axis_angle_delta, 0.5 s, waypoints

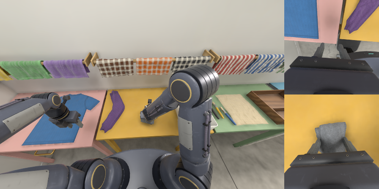R 404 -65 31, 42 -2 -91, -4 -100 0, 76. L 290 360 172, -1 0 -100, 0 -100 0, 48. Base. Head -3 49. Camera 50 -3 691, 66 -3 -75, -5 -100 0

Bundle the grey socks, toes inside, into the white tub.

right position: 0.2 0.0 -0.5; gripper: 6.6
left position: 0.0 0.0 0.0
base: 0.0 0.0 0.0
head: -0.1 0.0
